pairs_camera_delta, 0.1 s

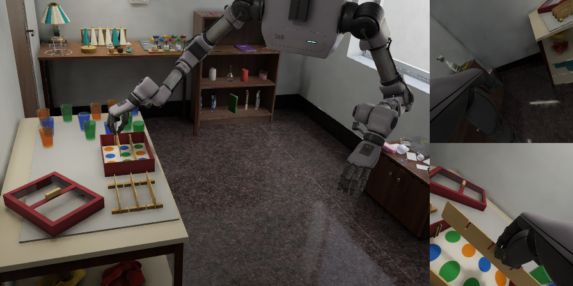R -406 -46 1665, -21 91 36, -87 -1 -49, 0, tips 15 42 123, 21 54 125, 5 52 125, -12 43 55, -28 41 51. L 441 125 1298, -6 89 45, 68 -29 67, 96, tips 15 12 123, 26 -105 124, 5 -106 125, -16 -106 122, -40 -102 103. Base. Camera 862, 6 -89 -45

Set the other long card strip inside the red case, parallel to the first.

R: position x=+1 y=+7 z=+4 rotation rx=-1.2 ry=-0.3 rz=+0.5 thumb thumb_x=+6 thumb_y=+33 thumb_z=-18 index index_x=-2 index_y=-19 index_z=-9 middle middle_x=+0 middle_y=-17 middle_z=-10 ring ring_x=+0 ring_y=+0 ring_z=+0 little little_x=+0 little_y=-1 little_z=+0 | L: position x=+0 y=+0 z=+0 | base forward=+0 left=+0 turn_left=+0.0
